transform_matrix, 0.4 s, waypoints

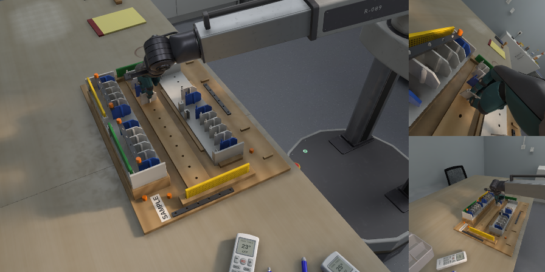R 771 -296 65, 0 0 -100, 0 -100 0, 4, tips 15 37 123, 24 55 121, 6 56 124, -9 31 78, -18 33 70. Base. Camera 1000 550 774, -31 -62 -73, -89 46 -1
matrix: 1.000 0.000 0.002 0.771 0.000 -1.000 0.001 -0.296 0.002 -0.001 -1.000 0.065; gripper: 0.004; thumb: 0.015 0.037 0.123; index: 0.024 0.055 0.121; middle: 0.006 0.056 0.124; ring: -0.009 0.031 0.078; little: -0.018 0.033 0.070
base: 0.000 0.000 0.000

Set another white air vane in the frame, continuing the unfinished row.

matrix: 1.000 0.000 0.002 0.771 0.000 -1.000 0.001 -0.296 0.002 -0.001 -1.000 0.071; gripper: 0.000; thumb: 0.016 0.047 0.118; index: 0.023 0.052 0.120; middle: 0.006 0.052 0.121; ring: -0.008 0.030 0.072; little: -0.016 0.032 0.064
